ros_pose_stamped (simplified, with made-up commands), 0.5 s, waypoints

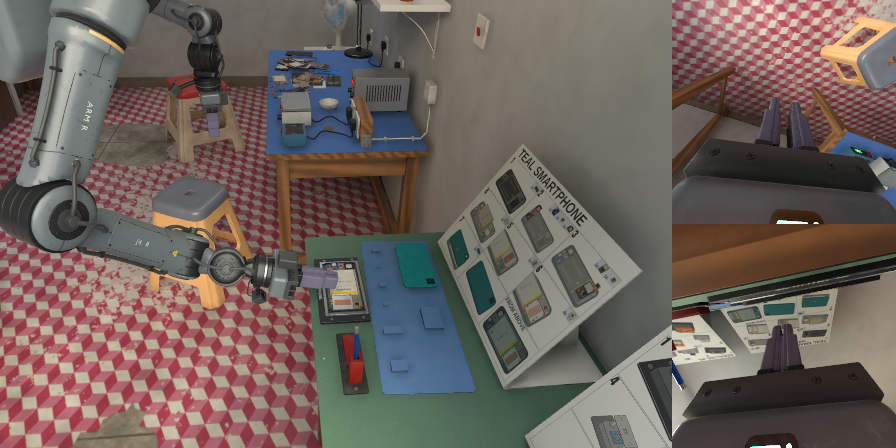R 208 -500 61, 63 -74 -23, 76 64 0, 2. L 455 71 137, -1 0 -100, 62 79 0, 15. Base. Camera -405 -906 721, 68 44 -58, 56 -83 3
right_pose: {position: {x: 0.2081, y: -0.4995, z: 0.0613}, orientation: {x: 0.332, y: 0.712, z: -0.261, w: 0.561}}
right_gripper: {position: 0.0022}
left_pose: {position: {x: 0.4550, y: 0.0707, z: 0.1365}, orientation: {x: -0.326, y: -0.945, z: 0.002, w: 0.003}}
left_gripper: {position: 0.0147}
base: {forward: 0.0000, left: 0.0000, turn_left: 0.000}

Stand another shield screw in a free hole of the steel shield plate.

right_pose: {position: {x: 0.2082, y: -0.4998, z: 0.0442}, orientation: {x: 0.330, y: 0.708, z: -0.263, w: 0.567}}
right_gripper: {position: 0.0059}
left_pose: {position: {x: 0.4551, y: 0.0704, z: 0.1365}, orientation: {x: -0.326, y: -0.945, z: 0.002, w: 0.003}}
